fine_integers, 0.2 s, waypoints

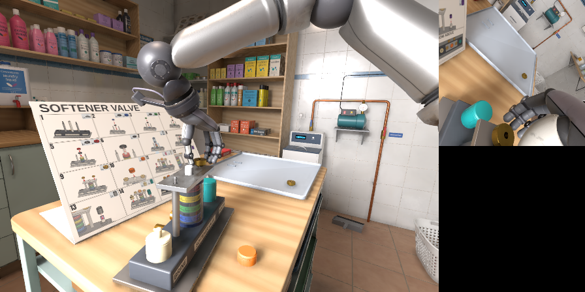R 491 -159 153, 0 0 -100, -23 -97 0, 33, tips 12 17 104, 18 62 105, 4 62 105, -11 60 102. Base. Camera 232 201 271, 50 -85 -19, -86 -51 3
49105,-15916,15337,31186,-3652,17,3266,1173,1651,10428,1778,6184,10504,364,6169,10545,-1058,5974,10238,0,0,0

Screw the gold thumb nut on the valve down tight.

49084,-15904,15321,31205,-3635,3,3517,1193,1506,10429,1775,6306,10502,367,6337,10545,-1055,6332,10231,0,8,0
